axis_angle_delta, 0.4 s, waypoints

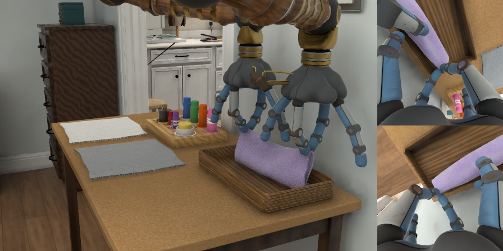R 763 -290 112, 0 0 -100, 94 33 1, 1, tips 0 -15 176, 116 0 177, -1 6 173, -116 0 176. L 737 -80 108, 0 1 -100, -94 -33 0, 2, tips 0 13 175, 116 0 177, 1 -9 174, -116 0 177. Base. Camera 162 -975 408, 40 88 -27, 91 -41 0

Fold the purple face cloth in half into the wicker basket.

right position: -2.1 0.1 -0.7; rotation: 0.34 0.77 0.54 0.1; gripper: 0.1; thumb: 0.0 0.9 -0.5; index: 0.0 0.0 0.0; middle: 0.0 -1.0 -0.6; ring: 0.0 0.0 0.0
left position: -1.5 0.1 -1.0; rotation: 0.02 0.69 -0.72 0.1; gripper: 0.0; thumb: 0.0 -0.6 -0.4; index: 0.0 0.0 0.0; middle: 0.0 0.9 -0.6; ring: 0.0 0.0 0.0
base: 0.0 0.0 0.0
